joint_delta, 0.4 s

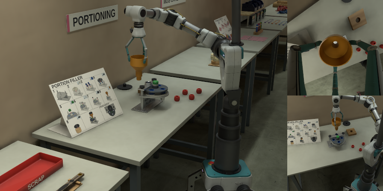R joints 123 27 -101 73 -67 100 43, 585 -82 287, 0 0 -100, -100 -3 0, 103, tips 0 -57 199, 51 30 200, -50 29 200. Torso joints 296. Base. Camera 655 2280 900, -4 -94 -34, -100 4 0

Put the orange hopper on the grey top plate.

R511469546564523510438485t500517499i478487498m523486498 B500500500
